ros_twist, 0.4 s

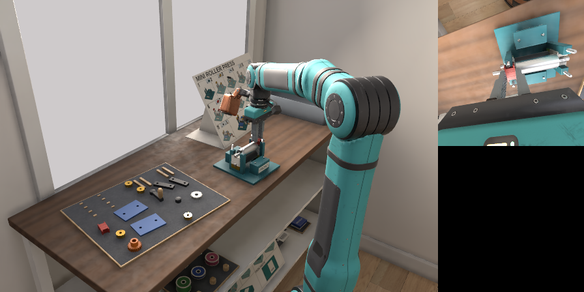R 392 -416 102, -1 0 -100, 30 95 0, 20. Camera 32 795 740, 34 -81 -47, -92 -39 2

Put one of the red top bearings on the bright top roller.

twist: {linear: {x: 0.000, y: -0.001, z: -0.001}, angular: {x: 0.00, y: 0.00, z: 0.00}}
gripper: {position: 0.033}
